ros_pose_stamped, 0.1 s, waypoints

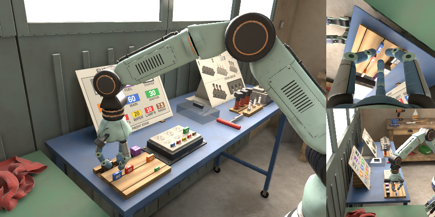R 509 166 71, -4 0 -100, 97 -26 -3, 25, tips 0 -21 146, 18 11 146, -18 10 147. Base. Camera 107 652 507, 43 -82 -38, -88 -48 4
pose: {position: {x: 0.5094, y: 0.1664, z: 0.0714}, orientation: {x: -0.793, y: -0.609, z: 0.014, w: 0.011}}
gripper: {position: 0.0254}
thumb: {thumb_x: 0.0000, thumb_y: -0.0209, thumb_z: 0.1462}
index: {index_x: 0.0177, index_y: 0.0107, index_z: 0.1464}
middle: {middle_x: -0.0176, middle_y: 0.0104, middle_z: 0.1465}
base: {forward: 0.0000, left: 0.0000, turn_left: 0.000}

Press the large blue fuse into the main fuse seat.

pose: {position: {x: 0.5104, y: 0.1685, z: 0.0603}, orientation: {x: -0.793, y: -0.609, z: 0.011, w: 0.011}}
gripper: {position: 0.0249}
thumb: {thumb_x: 0.0000, thumb_y: -0.0207, thumb_z: 0.1462}
index: {index_x: 0.0180, index_y: 0.0108, index_z: 0.1470}
middle: {middle_x: -0.0179, middle_y: 0.0106, middle_z: 0.1467}
